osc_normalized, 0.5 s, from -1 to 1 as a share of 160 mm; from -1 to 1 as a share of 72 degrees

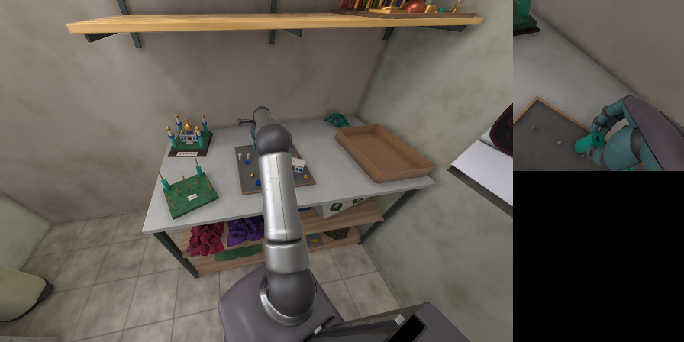R 746 -268 897, 0 0 -100, 94 -33 0, 15, tips 15 32 124, 24 62 125, 6 63 126, -10 40 62, -21 40 56. Base. Camera 15 114 1466, 62 -33 -71, -47 -88 0

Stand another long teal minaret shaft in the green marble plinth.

[-0.331, 0.514, 0.268, -0.001, -0.001, 0.155, 0.99, 0.003, 0.032, -0.013, -0.006, -0.015, -0.004, 0.002, -0.014, -0.005, 0.001, 0.003, -0.017, -0.005, 0.006, -0.024, 0.000, 0.000, 0.000]
